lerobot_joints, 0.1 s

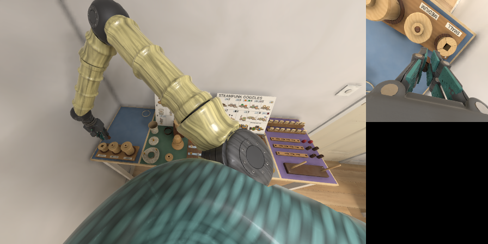R joints 114 8 29 92 -53 -39 -87, 776 -57 143, -1 -1 -100, 67 74 -1, 11. Torso joints 810. Base. Camera 97 -58 850, 38 -47 -79, -78 -63 0
{"j1.pos": 113.8, "j2.pos": 8.5, "j3.pos": 28.9, "j4.pos": 91.8, "j5.pos": -53.2, "j6.pos": -39.2, "j7.pos": -86.8, "grip.pos": 10, "t1.pos": 809.6, "forward.pos": 0.0, "left.pos": 0.0, "turn_left.pos": 0.0}

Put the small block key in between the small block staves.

{"j1.pos": 112.4, "j2.pos": 5.8, "j3.pos": 32.0, "j4.pos": 89.2, "j5.pos": -53.0, "j6.pos": -41.3, "j7.pos": -89.6, "grip.pos": 6, "t1.pos": 808.9, "forward.pos": 0.0, "left.pos": 0.0, "turn_left.pos": 0.0}
